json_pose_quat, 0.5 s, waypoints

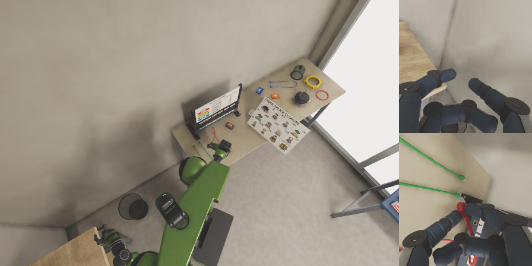R 155 -593 992, 77 -15 -62, 63 1 78, 0, tips 0 -14 147, 12 8 143, -12 -22 97. L 508 240 1205, 92 10 -39, 22 -94 27, 0, tips 0 13 145, 12 -21 147, -12 21 97. Base. Camera -102 15 2552, 22 -39 -89, -91 -40 -5
{"right": {"position": [0.155, -0.593, 0.992], "rotation": [0.353, 0.658, 0.615, 0.253], "gripper": 0.000, "thumb": [0.000, -0.014, 0.147], "index": [0.012, 0.008, 0.143], "middle": [-0.012, -0.022, 0.097]}, "left": {"position": [0.508, 0.240, 1.205], "rotation": [0.054, 0.816, 0.170, 0.550], "gripper": 0.000, "thumb": [0.000, 0.013, 0.145], "index": [0.012, -0.021, 0.147], "middle": [-0.012, 0.021, 0.097]}, "base": [0.000, 0.000, 0.000]}

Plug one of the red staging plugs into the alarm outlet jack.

{"right": {"position": [0.132, -0.643, 0.994], "rotation": [0.400, 0.823, 0.356, 0.191], "thumb": [0.000, 0.000, 0.142], "index": [0.012, -0.014, 0.130]}, "left": {"index": [0.012, -0.022, 0.147], "middle": [-0.012, 0.022, 0.097]}}
